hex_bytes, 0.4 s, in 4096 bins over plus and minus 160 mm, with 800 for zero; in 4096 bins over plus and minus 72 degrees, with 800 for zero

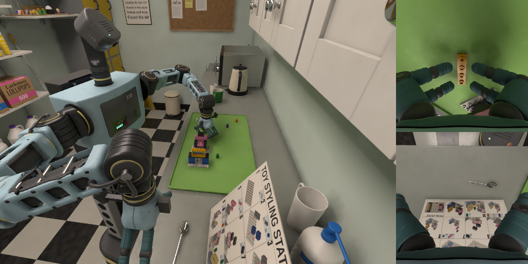R -105 414 224, 0 100 0, 12 0 99, 112, tips 19 -95 113, 19 94 113, -19 94 113, -19 -94 113. L 44 622 884, 0 100 0, 71 0 -70, 26, tips 19 21 109, 19 -21 109, -19 -21 109, -19 21 109. Base. Camera 636, 0 55 83, 100 0 0

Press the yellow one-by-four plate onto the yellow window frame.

8008008008008008000008008008008008008008008008008008008008057FC85C800800800C57800800800800800800800800800800800800800800800
